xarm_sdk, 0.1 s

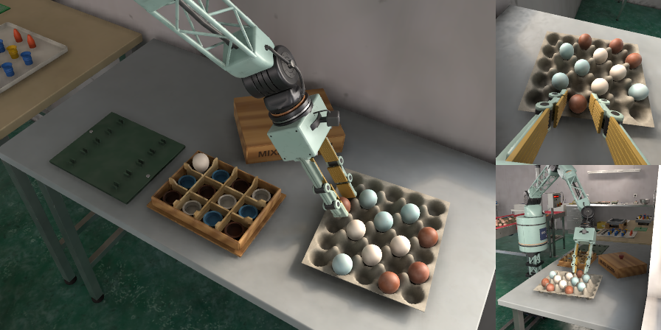R 827 -721 51, 6 -56 -83, -99 -11 0, 50. Base. Camera 128 -903 876, 59 36 -72, 53 -85 1
arm.set_servo_cartesian([826.8, -720.6, 51.0, 179.9, -34.0, -83.6])
arm.set_gripper_position(242)
base.move(0.0, 0.0, 0.0)

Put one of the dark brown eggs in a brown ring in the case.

arm.set_servo_cartesian([826.6, -720.5, 51.4, 179.9, -34.0, -83.1])
arm.set_gripper_position(174)
